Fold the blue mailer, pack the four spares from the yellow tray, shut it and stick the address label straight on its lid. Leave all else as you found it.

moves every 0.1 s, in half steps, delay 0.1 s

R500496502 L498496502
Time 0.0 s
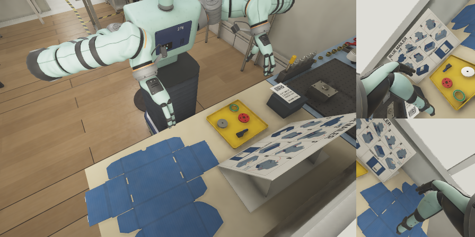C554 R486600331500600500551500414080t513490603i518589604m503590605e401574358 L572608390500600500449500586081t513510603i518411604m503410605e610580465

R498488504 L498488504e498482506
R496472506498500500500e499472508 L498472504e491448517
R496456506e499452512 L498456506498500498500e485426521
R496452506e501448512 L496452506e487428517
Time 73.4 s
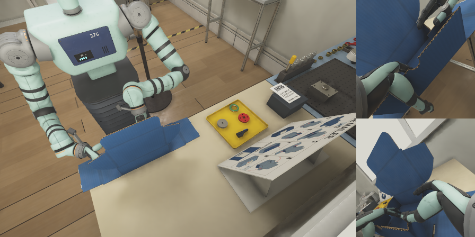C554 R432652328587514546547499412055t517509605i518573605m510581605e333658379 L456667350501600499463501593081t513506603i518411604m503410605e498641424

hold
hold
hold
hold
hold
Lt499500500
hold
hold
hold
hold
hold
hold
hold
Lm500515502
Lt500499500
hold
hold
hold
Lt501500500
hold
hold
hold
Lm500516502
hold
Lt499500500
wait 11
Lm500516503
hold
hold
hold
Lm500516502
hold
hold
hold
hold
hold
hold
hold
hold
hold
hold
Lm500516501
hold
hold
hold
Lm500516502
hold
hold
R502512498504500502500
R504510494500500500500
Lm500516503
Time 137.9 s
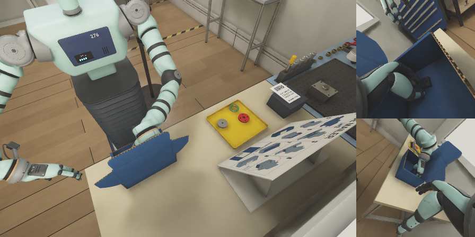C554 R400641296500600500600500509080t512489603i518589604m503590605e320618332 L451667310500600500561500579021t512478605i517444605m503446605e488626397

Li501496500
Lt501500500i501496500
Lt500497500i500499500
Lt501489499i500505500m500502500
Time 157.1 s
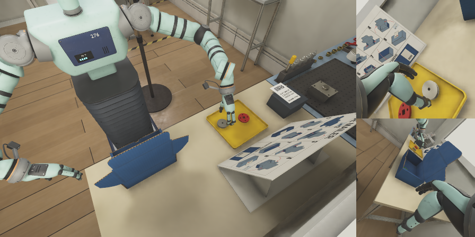C554 R400641296500600500600500509080t512489603i518589604m503590605e320618332 L546658364499600500469499595062t513498605i517423605m504423605e525612459

L498546502
L498530502
hold
L498500502
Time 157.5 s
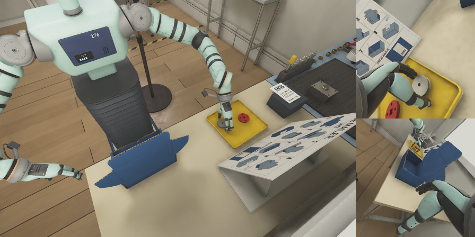C554 R400641296500600500600500509080t512489603i518589604m503590605e320618332 L546667364500600500469500595062t513498605i517423605m504424605e522617458

L498500500
hold
Lt500499500i500501500m500502500
Lt500495500i500505500m500505500
hold
Li500505500m500505501
Lt500495500i500505500m500505500
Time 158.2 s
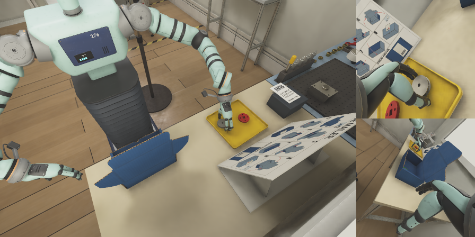C554 R400641296500600500600500509080t512489603i518589604m503590605e320618332 L546667364500600500468500595057t513496605i517426605m503427605e522617458

Li500505500m500505500
Lt500496500i500505500m500505500
Lt500495500i500505500m500505500
Lm500505500
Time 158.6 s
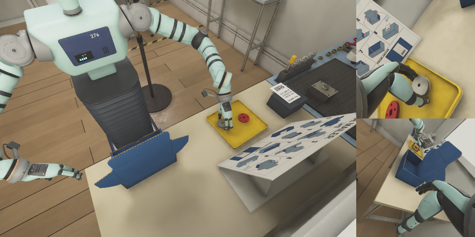C554 R400641296500600500600500509080t512489603i518589604m503590605e320618332 L546667364500600500469500595049t513493605i517430605m503432605e522617458

Lt500495500i500505500m500505500
Lm500505500
Lt500501500i500505500m500500501
Lt500501500i500505500m500499500
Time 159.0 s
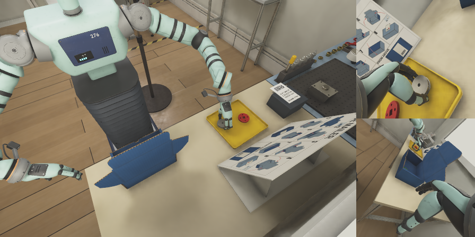C554 R400641296500600500600500509080t512489603i518589604m503590605e320618332 L546667364500600500469500595042t513490605i517433605m503437605e522617458

Li500505500
Li500505500
Lt500498500i500501500m500501500
Lt501489499i500506499m500504499
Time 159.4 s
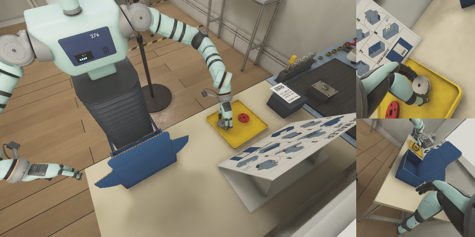C554 R400641296500600500600500509080t512489603i518589604m503590605e320618332 L546667364500600500468500595043t513491605i517435606m503436605e522617458

Lt501481498i500511498m500506499
Lt501479496i500515497m500507498
hold
Lt501479496i500515497m500508498
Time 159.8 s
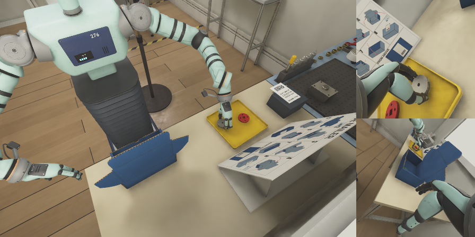C554 R400641296500600500600500509080t512489603i518589604m503590605e320618332 L546667364500600500469500595038t513487604i518436605m503438605e522617458

Lt501480496
hold
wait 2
L474472500500508500500
L446448495500518500500
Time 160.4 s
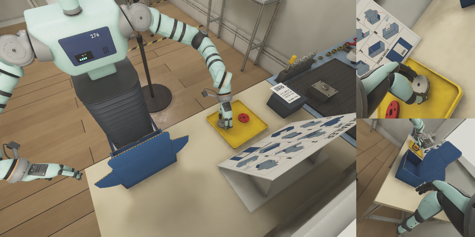C554 R400641296500600500600500509080t512489603i518589604m503590605e320618332 L546667364500600500468500595037t513487604i518436605m503438605e522617458

L425446491500524500500
L411458489500528500500
L405466488502530502500e501500486
L405468488502532502500e499504480
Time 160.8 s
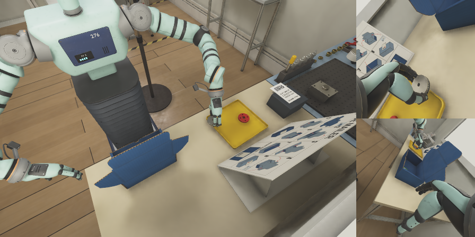C554 R400641296500600500600500509080t512489603i518589604m503590605e320618332 L531657362501600500485500599037t513487604i518437605m503438605e524614459

L405468488500532502500
L403468488500532500500
L403468488500532500500
L403468488500532502500
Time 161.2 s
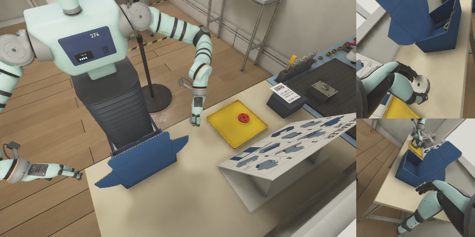C554 R400641296500600500600500509080t512489603i518589604m503590605e320617332 L510651359501600500508499600037t513487604i518437605m503439605e524614455

L405470486500532502500
L405472482500532502500
L410478470500532502500
L417486455500532500500e479518415
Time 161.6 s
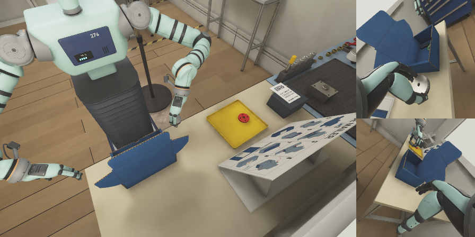C554 R400641296500600500600500509080t512489603i518589604m503590605e320617332 L489646356501600500532500595037t513487604i518437605m503439605e524614445

L426498440500530500500e468522410
L438508430500528502500e462520410
L450526431498524502500e457524421
L458546440498520500500e454532439
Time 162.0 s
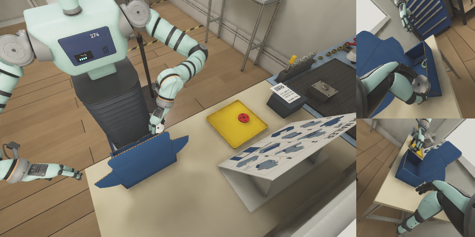C554 R400641296500600500600500509080t512489603i518589604m503590605e320617332 L473646343500600501553499585037t513487604i518437605m503439605e517618425

L474566464498514500500e458540471
L489580487
L500570500
L502546504
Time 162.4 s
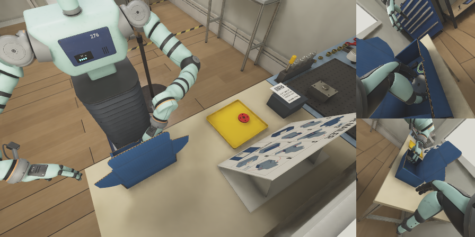C554 R400641296500600500600500509080t512489603i518589604m503590605e320617332 L467660334500600501562499579037t513487604i518437605m503439605e509626418

L502522504
hold
hold
hold
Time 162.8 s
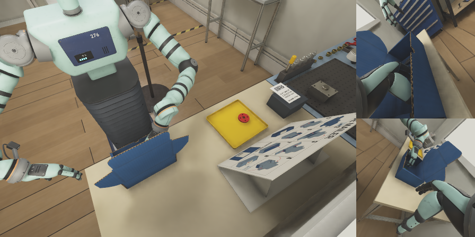C554 R400641296500600500600500509080t512489603i518589604m503590605e320617332 L467667334500600500561500579037t513487604i518437605m503439605e507629419

L500498502t501486498i499510498m501505499
Lt500497500i500502500m500501500
Lt500501500i500499500m500499500
Lt500501500i500498500m500498500
Lt500501500i500498500m500498500
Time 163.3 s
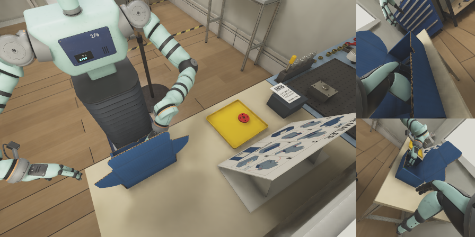C554 R400641296500600500600500509080t512489603i518589604m503590605e320617332 L467667334500600500561500579039t512489605i518436605m503438605e507629419

Lt500501500i500497500m500497500
Lt500506500i500492500m500491500
Lt500508500i500490500m500490500
Lt500505500i499490500m500490500
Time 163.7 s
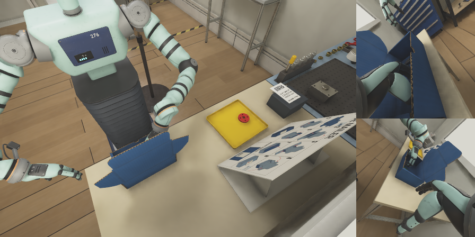C554 R400641296500600500600500509080t512489603i518589604m503590605e320618332 L467667334500600500561500579045t512491605i518433605m503434605e507629419

Lt500501500i499495500m501493500
Li499500500
Li500503500
hold
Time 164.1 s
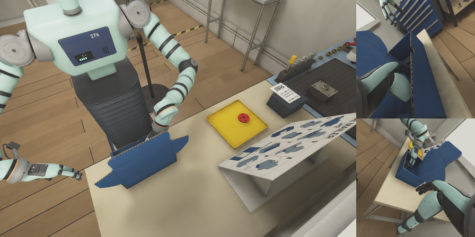C554 R400641296500600500600500509080t512489603i518589604m503590605e320618332 L467667334500600500561500579059t512496605i517424605m504424605e507629419

hold
L500454502t501503500i500497500m500496500
L500412504
L502398506500498500500m500499500
L510398505500494500500t500501500m500501500
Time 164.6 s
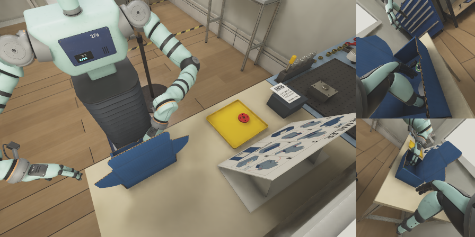C554 R400641296500600500600500509080t512489603i518589604m503590605e320617332 L467658334500600500561500579062t513497605i518424605m504421605e510625418

L527404510500488500500m500502500
L543414517500480500500
L564438526500468500500e532464532
L582464533502460502500e531478550
